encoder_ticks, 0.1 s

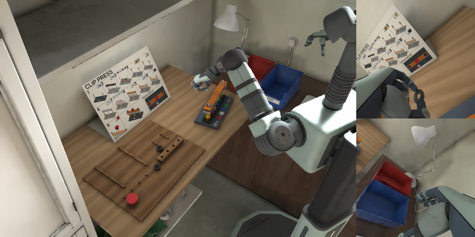R joints 171 67 44 117 79 -12 -45, 428 -351 317, 0 0 -100, 100 0 0, 81, tips 13 -10 103, 18 89 104, 3 90 105, -11 90 102. L joints 123 2 40 79 67 -8 26, 599 159 153, 0 0 -100, -69 -72 0, 11, tips 14 -23 91, 15 -54 92, 5 -38 54, -8 -35 49. Torso joints 753. Base. Camera -394 822 1091, 64 -35 -69, -48 -88 0
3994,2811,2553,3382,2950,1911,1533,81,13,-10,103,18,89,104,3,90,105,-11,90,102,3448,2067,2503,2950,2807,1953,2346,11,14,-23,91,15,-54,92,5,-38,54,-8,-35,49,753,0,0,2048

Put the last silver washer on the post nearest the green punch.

3993,2812,2553,3384,2949,1912,1534,81,13,-10,103,18,89,104,3,90,105,-11,90,102,3428,2060,2519,2939,2823,1966,2352,0,14,-26,89,16,-50,90,5,-37,54,-8,-35,49,754,0,0,2048
